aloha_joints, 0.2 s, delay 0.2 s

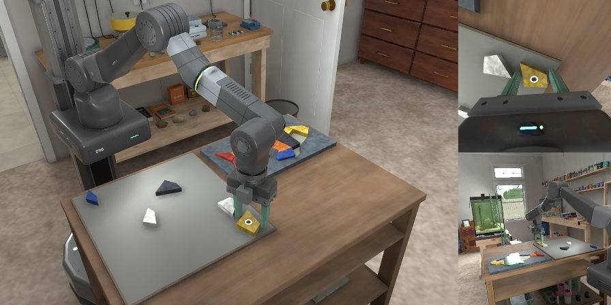R joints -11 68 42 0 70 82, 764 63 33, 0 -1 -100, 95 33 0, 60. Torso joints 483. Base. Camera 1300 -426 719, -65 52 -56, 64 77 -3
[-0.184, 1.194, 0.727, -0.006, 1.221, 1.424, 0.55, 0.483, 0.000, 0.000, 0.000]

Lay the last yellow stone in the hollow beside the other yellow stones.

[-0.184, 1.195, 0.728, -0.006, 1.221, 1.424, 0.19, 0.483, 0.000, 0.000, 0.000]
